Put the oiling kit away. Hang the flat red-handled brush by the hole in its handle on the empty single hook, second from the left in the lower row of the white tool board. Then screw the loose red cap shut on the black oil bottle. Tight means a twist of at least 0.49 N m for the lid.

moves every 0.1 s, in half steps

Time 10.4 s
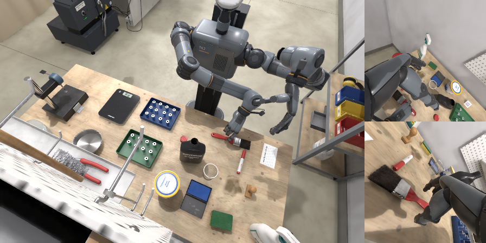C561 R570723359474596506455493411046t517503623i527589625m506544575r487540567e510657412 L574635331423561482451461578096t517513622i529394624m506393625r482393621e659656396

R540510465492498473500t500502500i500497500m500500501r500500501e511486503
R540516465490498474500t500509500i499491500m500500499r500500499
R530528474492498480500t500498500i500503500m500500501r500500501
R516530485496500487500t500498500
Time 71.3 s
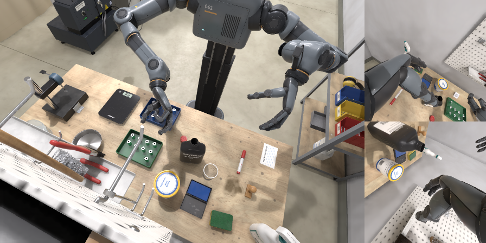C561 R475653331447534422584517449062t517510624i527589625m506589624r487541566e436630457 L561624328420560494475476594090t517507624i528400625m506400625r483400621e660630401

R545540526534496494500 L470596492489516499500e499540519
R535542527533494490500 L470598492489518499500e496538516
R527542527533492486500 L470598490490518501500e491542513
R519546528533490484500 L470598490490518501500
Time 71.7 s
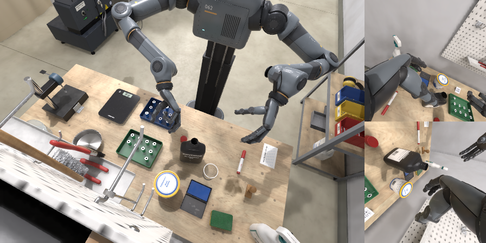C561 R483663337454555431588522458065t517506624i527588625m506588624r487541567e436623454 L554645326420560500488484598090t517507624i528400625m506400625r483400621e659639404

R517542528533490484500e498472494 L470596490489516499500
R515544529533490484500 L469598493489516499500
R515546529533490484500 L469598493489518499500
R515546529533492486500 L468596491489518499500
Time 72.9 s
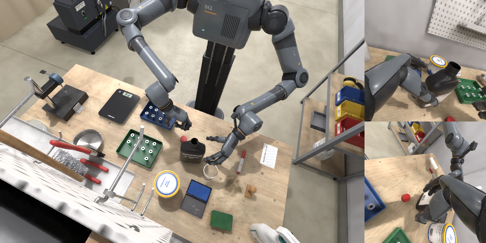C561 R499695354492598483599507491065t517506624i527588625m506588624r487541567e444622441 L533694324422561512515500599090t517507624i528400625m506400625r483400621e641662404

R533560507526492488500
R530566503522494491500
R527574500519494492500
R524576497515496493500e553540469
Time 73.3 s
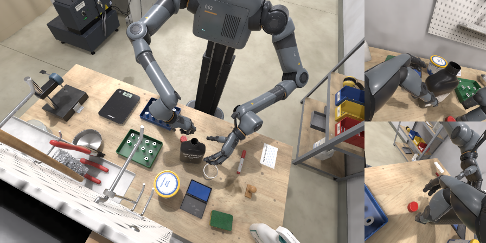C561 R505710355499600499600501496065t517506624i527588625m506588624r487541567e454632434 L533694324422561512515500599090t517507624i528400625m506400625r483400621e641663404

R519570494e547532475
R514558492
R506534494
hold
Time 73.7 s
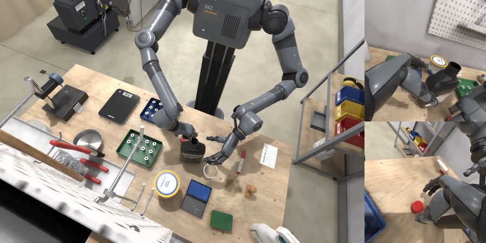C561 R508720354500600501600500496065t517506624i527588625m506588624r487541567e462638430 L533694324422561512515500599090t517507624i528400625m506400625r483400621e641662404

hold
hold
R500514500t500502500i500497500m500497500
R499528498t500504500i500495500m500495500
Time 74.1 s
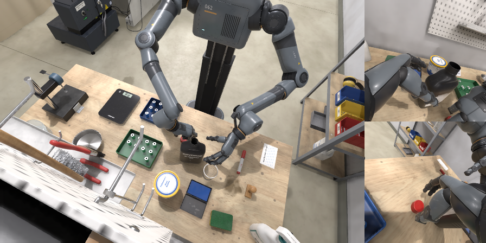C561 R508722354500600500600500496063t517507624i527587625m506587624r487541567e463639430 L533694324422561512515500599090t517507624i528400625m506400625r483400621e641662404

R499536498m500495500
R499536498t500504500i500495500m500495500
R498532501t500504500i500495500m500495500
R501522502t500504500i500495500m500495500
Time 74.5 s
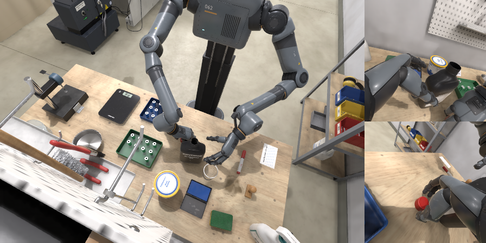C561 R508729353500600501600500496052t517511624i527581625m506580624r487541567e467643429 L533694324422561512515500599090t517507624i528400625m506400625r483400621e641662404

R501512502t500504500i500495500m500495500
Rt500504500i500495500m500495500
Rt500504500i500495500m500495500
Rt500504500i500495500m500495500
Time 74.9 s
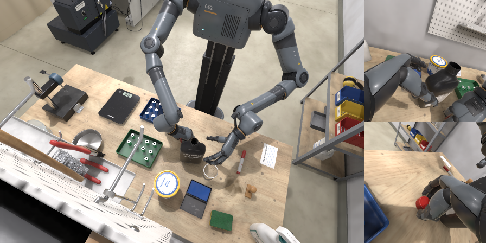C561 R508730354500600500600500496042t517516624i526575625m506574624r487541567e468643429 L533694324422561512515500599090t517507624i528400625m506400625r483400621e641662404

Rt500504500i500495500m500495500
Rt500504500i500495500m500495500
Rt500504500i500495500m500495500
Rt500501500i500495500m500495500
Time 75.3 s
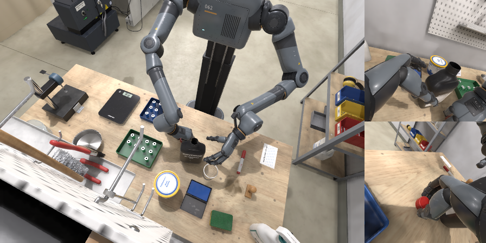C561 R508730354500600500600500496034t517519624i526569625m506569625r487541567e468643429 L533694324422561512515500599090t517507624i528400625m506400625r483400621e641662404

Ri500499500m500499500
R500498500t501515497i500494498m500494498r500500498
R500484500t503530492i499488496m500489495r500500497
R500466500t504539486i499483494m500483492
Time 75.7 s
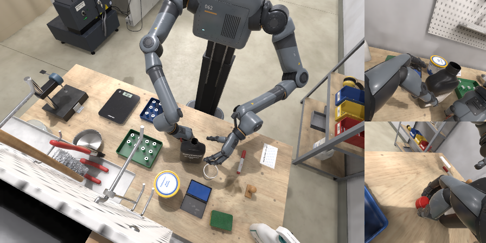C561 R508728354500600500600500496031t517521623i525568624m506568624r487541565e467643429 L533694324422561512515500599090t517507624i528400625m506400625r483400621e641662404

R500438500t504537487i499482495r500500497e466464504
R500412500t504537487i498481494m500482493r500500497e457452505
R500400500e458448506
R502400501r500500497e464452507
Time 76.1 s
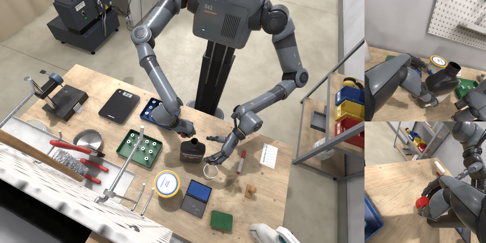C561 R508709353500600500600500496030t517522623i525568624m506568624r487541562e459634430 L533694324422561512515500599090t517507624i528400625m506400625r483400621e641662404

R502398501e470452505
R502398499e476450503
R503400497502502499500r500501497
R504404493
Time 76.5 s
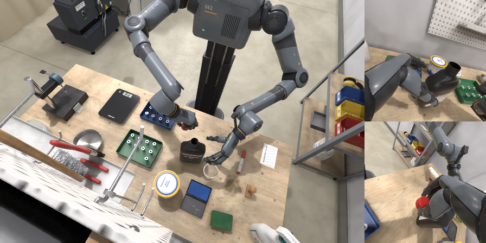C561 R508688353500600500600500495030t517522623i525568624m506568624r487541559e453623431 L533694324422561512515500599090t517507624i528400625m506400625r483400621e641662404

R507414483502504499500
R512424471500508500500
R516438457500510500500r500501499
R517448445500512500500
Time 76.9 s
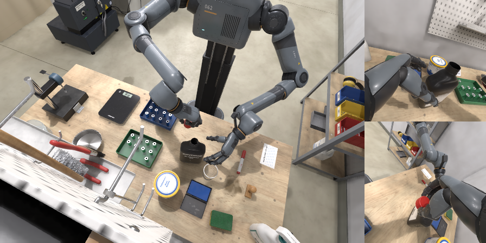C561 R510674347500600500600500491030t517522623i525568624m506568624r487542557e455617428 L533694324422561512515500599090t517507624i528400625m506400625r483400621e641662404

R522462428500516500500e556478458
R526474419500518500500e573480453
R524486426500516500500
R519492440498512501500
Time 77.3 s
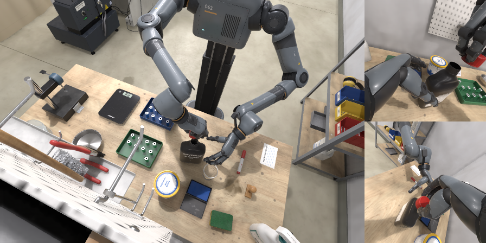C561 R516667330500600502598500478030t517522623i525568624m506568624r486543557e470613419 L533694324422561512515500599090t517507624i528400625m506400625r483400621e641662404

R510498465498508501500
hold
hold
hold
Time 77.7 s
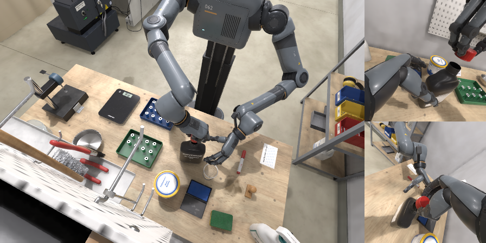C561 R516667328500600501597500476030t517522623i525568624m506568624r486543557e476613416 L533694324422561512515500599090t517507624i528400625m506400625r483400621e641662404

hold
hold
hold
R502500499
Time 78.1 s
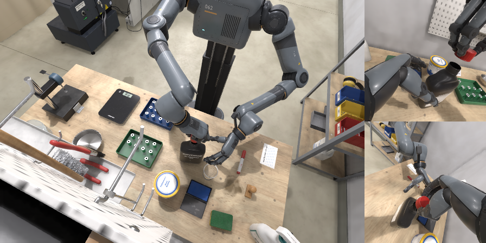C561 R517667327500600501597500476030t517522623i525568624m506568624r486543557e475613416 L533694324422561512515500599090t517507624i528400625m506400625r483400621e641662404

R500500500
hold
hold
hold
L484512503500498500500t500496500i499506500m500505500r500505500
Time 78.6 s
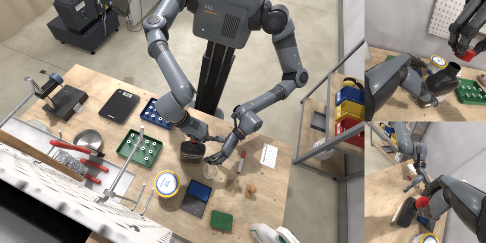C561 R516667327500600501597500476030t517522623i525568624m506568624r486543557e476613416 L533694324422561512515500599090t517507624i528400625m506400625r483400621e641662404

R500500500 L468524505
L459530508500498500500t500496500m500505500r500505500
L460530506t500497499i500505500m500505500r500505500
L466528506t500497500i499505500m500505500r500505500
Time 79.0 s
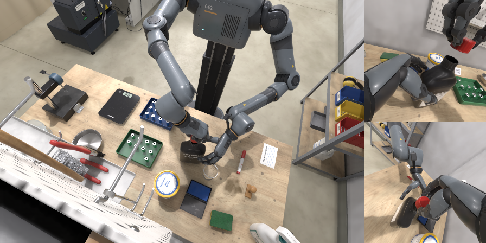C561 R516668327500600501597500476030t517522623i525568624m506568624r486543557e476613416 L526700325422561511514500599079t517502624i528407625m506406625r483406621e633668406

L474520504t499496500i499505500m500505500r500505500
L486510502t499495500i500505500m500505500r500505500
L496504501i500505500m500505500r500505500
Lt500496500i499505500m500505500r500505500
